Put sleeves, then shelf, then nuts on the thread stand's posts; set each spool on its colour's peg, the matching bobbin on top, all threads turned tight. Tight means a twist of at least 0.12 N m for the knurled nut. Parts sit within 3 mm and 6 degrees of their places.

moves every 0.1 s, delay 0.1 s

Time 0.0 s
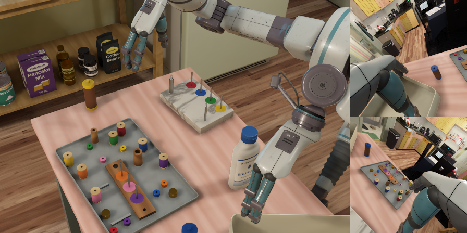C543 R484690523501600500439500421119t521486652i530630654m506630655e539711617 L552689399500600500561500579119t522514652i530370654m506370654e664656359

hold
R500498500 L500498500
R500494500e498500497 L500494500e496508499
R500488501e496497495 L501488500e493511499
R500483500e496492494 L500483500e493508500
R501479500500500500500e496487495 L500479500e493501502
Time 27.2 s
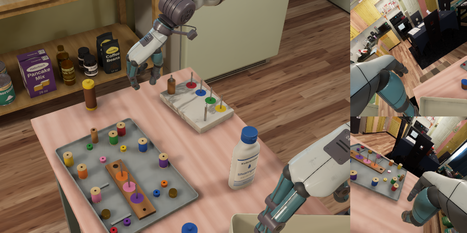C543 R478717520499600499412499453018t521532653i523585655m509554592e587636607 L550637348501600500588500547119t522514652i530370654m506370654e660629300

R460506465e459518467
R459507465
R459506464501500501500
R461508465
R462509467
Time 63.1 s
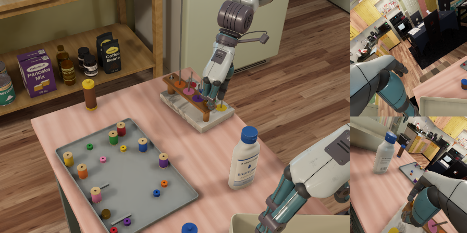C543 R537721510500600497445497416019t522530653i522586655m509554592e611620619 L551637348500600500588500547119t522514652i530370654m506370654e660629300

R493501497
R491501495
R491501496
R492500498
R492500500i499502501
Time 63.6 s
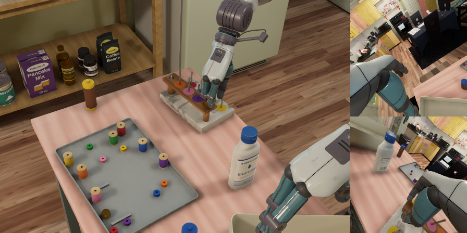C543 R534721509501600496446497416018t522530653i523585654m509554592e608622618 L550637348500600500588500547119t522514652i530370654m506370654e660629300

R492500501
R492501502
R492501503
R492500504i500498499
R493500504i500497499
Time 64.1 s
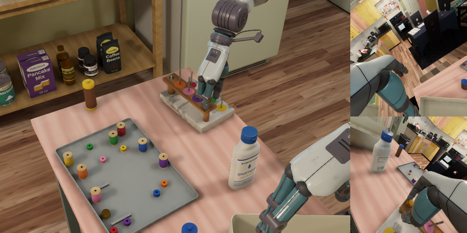C543 R531721509501600496446497416020t522530653i522588656m509554592e607623617 L550636348500600500588500547119t522514652i530370654m506370654e660629300

R492500503i500496499
R492500499
R504500491
R519500485
R526500498i500501500
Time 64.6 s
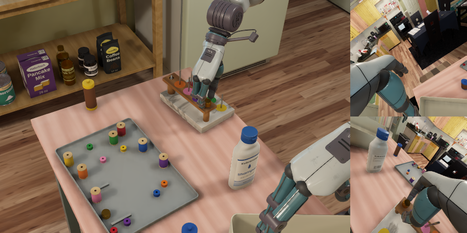C543 R529722508501600496446497416019t522530653i523585655m509554592e605623616 L550636348500600500588500547119t522514652i530370654m506370654e660629300

R523500515
R510500516
R498500506
R492501497
R492501495
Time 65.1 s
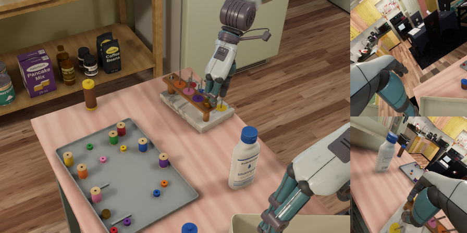C543 R537721511500600496445497416019t522530653i523586655m509554592e610619618 L551636349500600500588500547119t522514652i530370654m506370654e660628300

R492500495
R492499498
R492499500i499502501
R492500501
R492501502i499500500
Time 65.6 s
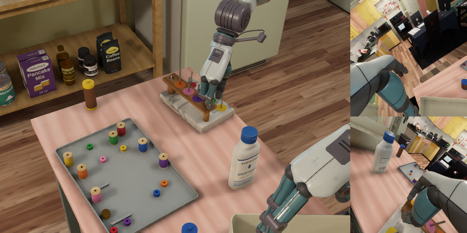C543 R533721509501600496446497416019t522530653i523587655m509554592e607621617 L551636348500600500588500547119t522514652i530370654m506370654e660629300

R492501503
R493500504i499498499
R493500504i499497499
R492500503i500496499
R492500499
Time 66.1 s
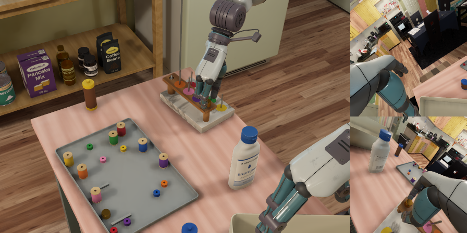C543 R529722510501600496446497416020t522530653i522588655m509554592e606622617 L551636348500600500588500547119t522514652i530370654m506370654e660629300

R504500490i500497500e498506500
R519500485
R525499498i500500501
R522499515i500501500
R511500516
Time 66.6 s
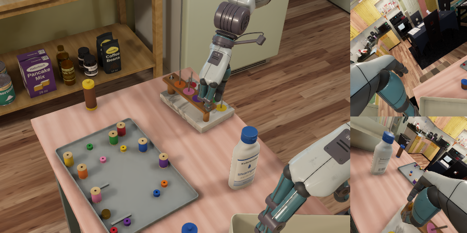C543 R535721508501600497445498416019t522530653i522585655m509554592e610620618 L550636348500600500588500547119t522514652i530370654m506370654e660629300

R499501506
R492501497
R492501495
R492500496
R492500498
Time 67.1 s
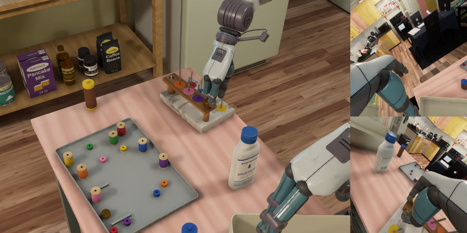C543 R535722510501600496446497416018t522530653i523584654m509554592e609621618 L551636348500600500588500547119t522514652i530370654m506370654e660629300

R492500500i499502500
R492500501i499502500
R492500502
R492500503i499499500
R493500504i499498500
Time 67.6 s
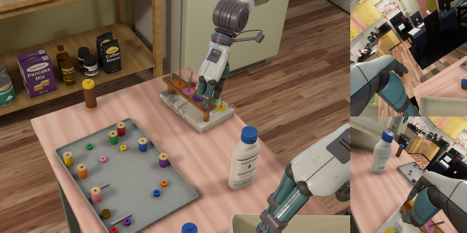C543 R532721509501600496446497416020t522530653i523588655m509554592e607622617 L551636348500600500588500547119t522514652i530370654m506370654e660629300

R494500504i499497500
R493500502
R493500499i500496499
R504500490
R518500485i500499500
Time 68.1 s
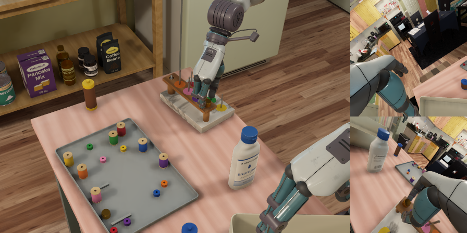C543 R528721509501600496445497416019t522530653i522585655m509554592e605623616 L551636348500600500588500547119t522514652i530370654m506370654e660629300

R525500498
R523499515i500501500
R511499516
R499500506
R492502497
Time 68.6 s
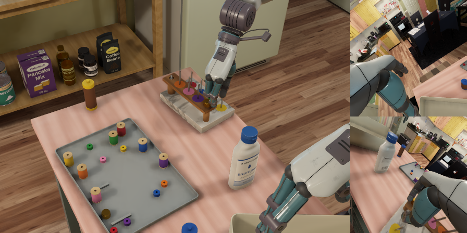C543 R537721511500600496445497416019t522530653i523586655m509554592e611619618 L551636348500600500588500547119t522514652i530370654m506370654e660629300

R492501495
R492500496
R492500498
R492500500i499502501
R492500501
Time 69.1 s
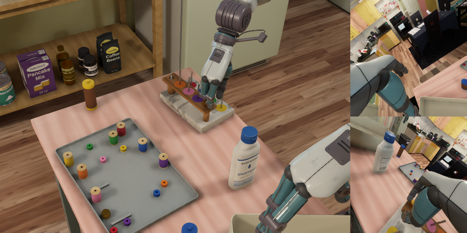C543 R533722509501600496446497416019t522530653i523586655m509554592e607621617 L551636348500600500588500547119t522514652i530370654m506370654e660629300

R492500502i499500500
R492500503
R492500504
R493500504i499497499
R492500502i500496499
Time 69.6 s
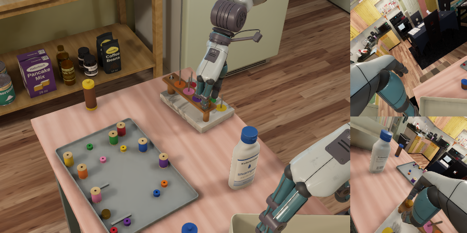C543 R530721509501600496446497416020t522530653i522588655m509554592e606622617 L550637348500600500588500547119t522514652i530370654m506370654e660629300

R491500501
R493500500i500497500
Ri500499500
Ri500501500
Ri500501500
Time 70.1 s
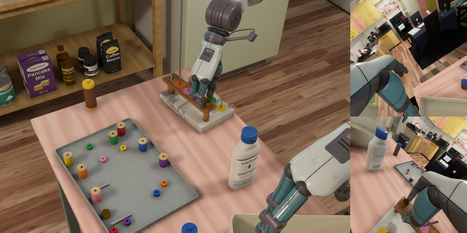C543 R527722510501600496445498416018t522530653i523585655m509554592e605623616 L550636348500600500588500547119t522514652i530370654m506370654e660629300

hold
hold
R511500491e501502501
R522500485e503503501
R526500497
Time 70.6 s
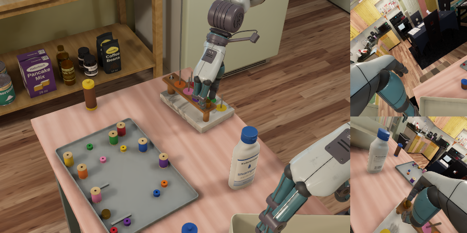C543 R530721507501600496446497416019t522530653i523586655m509554592e605623616 L550636348500600500588500547119t522514652i530370654m506370654e660629300

R523502515
R510498515
R499500506
R493501498
R492501495
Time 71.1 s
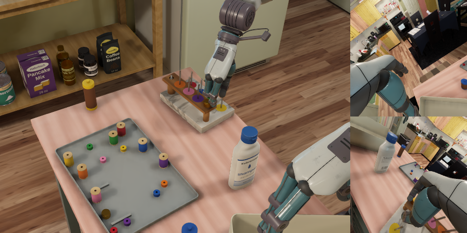C543 R536721511500600496446497416018t522530653i523585654m509554592e611620618 L551636349500600500588500547119t522514652i530370654m506370654e660629300

R492501496
R492500498
R492500500i499502500
R492500501
R492500502i499501500
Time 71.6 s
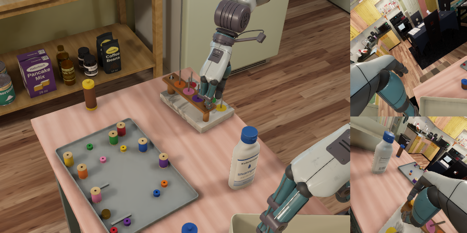C543 R533721509501600496446497416019t522530653i523587655m509554592e608622617 L551636348500600500588500547119t522514652i530370654m506370654e660629300

R492500503i499499500
R492500504
R493500504i499497500
R492500502
R493500499i500496500
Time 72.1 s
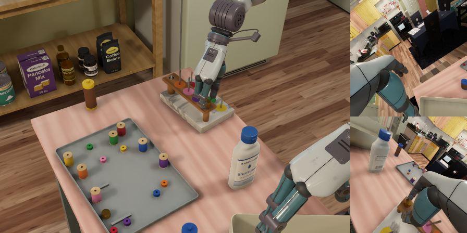C543 R529722510501600496446497416020t522530653i522588655m509554592e606623617 L550636348500600500588500547119t522514652i530370654m506370654e660629300

R505500491
R519500485
R525500498i500500499
R522499515
R510499516i500501500
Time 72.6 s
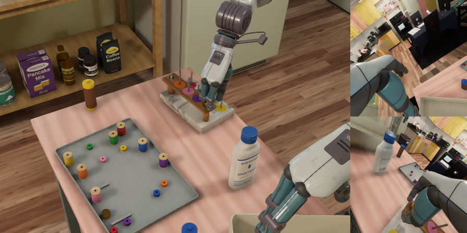C543 R536721509500600497445498416018t522530653i523585654m509554592e610620618 L550637348500600500588500547119t522514652i530370654m506370654e660629300

R499500506
R493501497
R492501495
R492501495
R492500498
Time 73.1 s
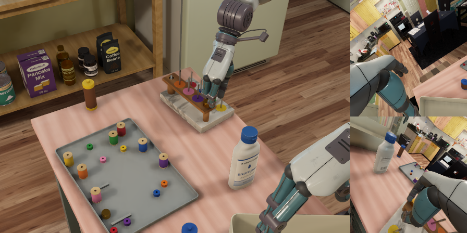C543 R535721509501600496446497416018t522530653i523584655m509554592e609620618 L550637348500600500588500547119t522514652i530370654m506370654e660629300

R492500500i499503500
R492500501
R492500502
R492500503i499499500
R492500504
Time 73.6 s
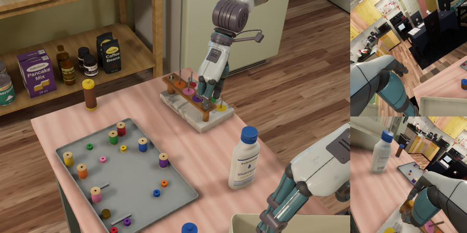C543 R531721509501600496446497416020t522530653i523589655m509554592e607622617 L551636348500600500588500547119t522514652i530370654m506370654e660629300

R493500504i499497499
R492500503i500496499
R493500499
R504500490i500496500
R519500485i500498500
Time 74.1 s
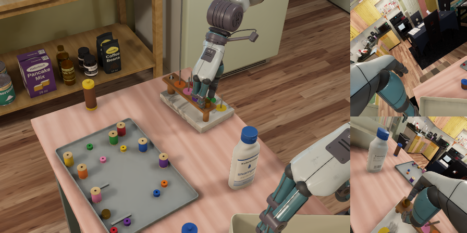C543 R529722508501600496445497416019t522530653i523585654m509554592e605623616 L550636348500600500588500547119t522514652i530370654m506370654e660629300

R525500498i500500501e513493505
R523499515i500501500e523488507
R510499516
R499501506
R492500497
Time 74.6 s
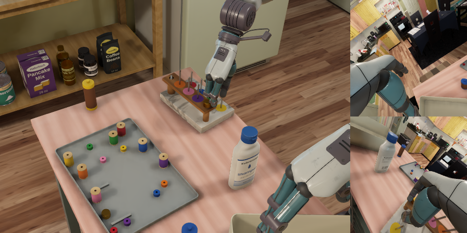C543 R536721511500600496445497416019t522530653i523585655m509554592e611620618 L551636349500600500588500547119t522514652i530370654m506370654e660629300

R492501495
R492501495
R492500497i499503500
R492500500i499503501
R492500501
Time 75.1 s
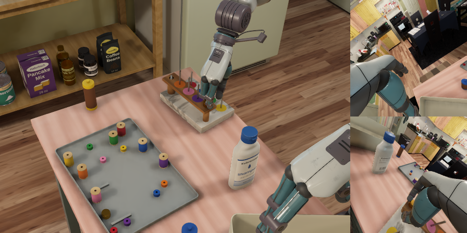C543 R533721509501600496446497416019t522530653i523586655m509554592e608622617 L551636348500600500588500547119t522514652i530370654m506370654e660629300

R492501502i499501500
R492501503i499499500
R493500504
R494500504i500497499
R492500502i500496499
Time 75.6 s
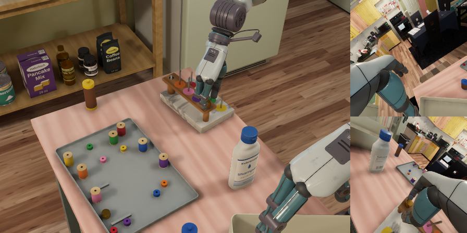C543 R529721510501600496446497416020t522530653i522589655m509554592e606622617 L550636348500600500588500547119t522514652i530370654m506370654e660629300

R492500499
R504500491i500497499
R519500485i500499500
R526500498
R522499515
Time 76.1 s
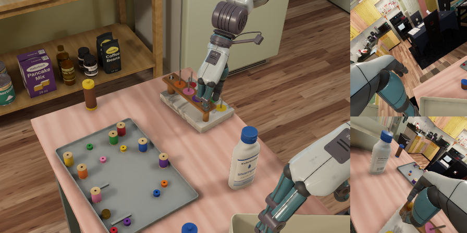C543 R534722507501600497446498416019t522530653i522585655m509554592e607622617 L550637348500600500588500547119t522514652i530370654m506370654e660629300

R510499516
R499500506
R493502498
R492502495i500501500
R492501495
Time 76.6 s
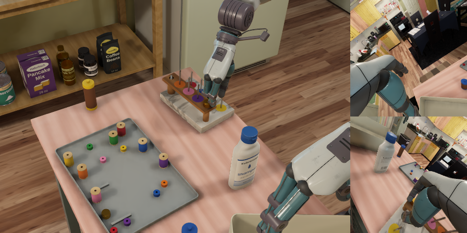C543 R535722510501600496446497416017t522530653i523582654m509554592e609620618 L551636348500600500588500547119t522514652i530370654m506370654e660629300

R492500497i499504501
R492500500i499504501
R492500501
R492500502i499501500
R492500503
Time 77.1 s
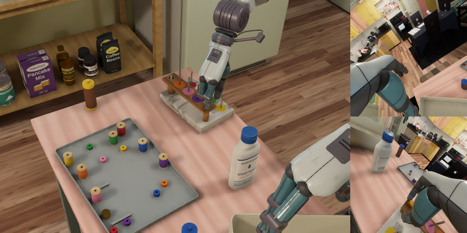C543 R532721509501600496446497416020t522530653i523588655m509554592e607621617 L551636348500600500588500547119t522514652i530370654m506370654e660629300

R493500504i499498499
R493500504
R492500502i500496499
R491500501
R493500500i500496499
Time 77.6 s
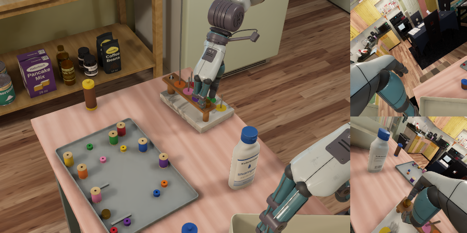C543 R528722510501600496446497416019t522530653i522586655m509554592e605623616 L551636348500600500588500547119t522514652i530370654m506370654e660629300

Ri500499500
hold
hold
hold
hold
R511500491
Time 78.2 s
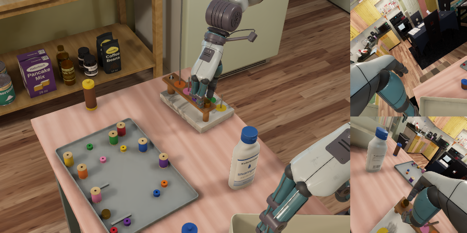C543 R527721510501600496445497416019t522530653i522586655m509554592e605623616 L551636348500600500588500547119t522514652i530370654m506370654e660629300

R521500485
R525500497e513494505
R522500515e522488507
R511499516
R499500506
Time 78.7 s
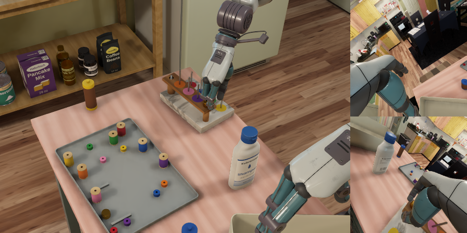C543 R536721510500600497445498416019t522530653i522586655m509554592e611619618 L550636348500600500588500547119t522514652i530370654m506370654e660628300

R492501497
R491501494
R491500495
R492500498i499504501
R492500500
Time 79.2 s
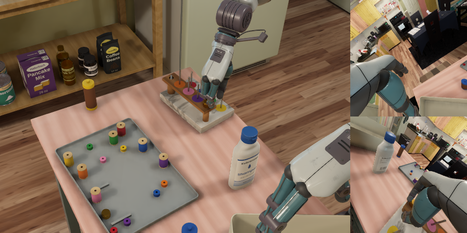C543 R534721509501600496446497416018t522530653i523583654m509554592e608621617 L550637348500600500588500547119t522514652i530370654m506370654e660629300

R492500501
R492501502
R492501503i499500500
R493500504i499499500
R493500504i500498499
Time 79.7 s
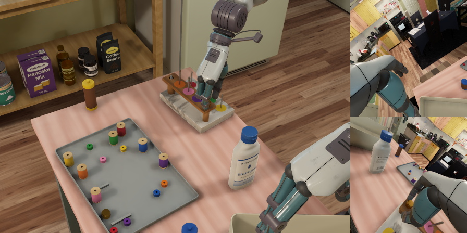C543 R530722509501600496446497416020t522530653i522588655m509554592e606622617 L550636348500600500588500547119t522514652i530370654m506370654e660629300

R492500502i500497499
R493500499i500497499
R505499491i500497500
R519500485i500499500
R525500498
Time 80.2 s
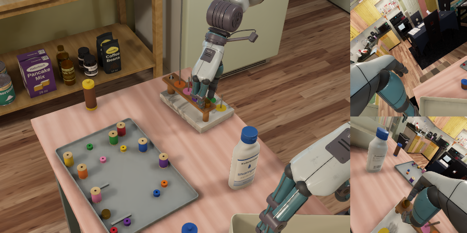C543 R530722507501600496445498416019t522530653i522585655m509554592e605623616 L550636349500600500588500547119t522514652i530370654m506370654e660629300

R522499514
R511499516
R499501506
R493502498
R492501495i500501500
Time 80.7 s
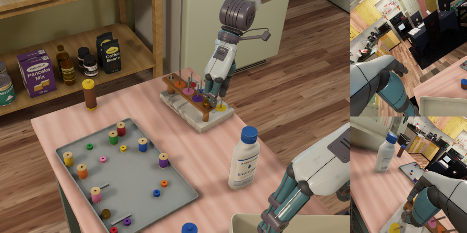C543 R536721511500600496446497416018t522530653i523584654m509554592e609619618 L551636349500600500588500547119t522514652i530370654m506370654e660629300

R492500495
R492500497i499504501
R492500499i499504501
R491500501
R491500502i499501500
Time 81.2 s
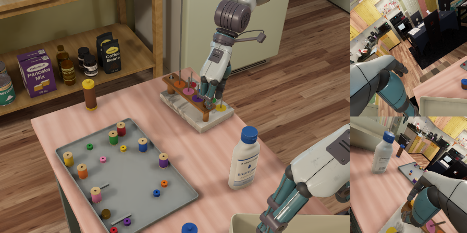C543 R533721508501600496446497416019t522530653i523586655m509554592e607621617 L551636348500600500588500547119t522514652i530370654m506370654e660629300

R492500503
R493500503
R494500504i500498500
R492500503
R491500501i500497499
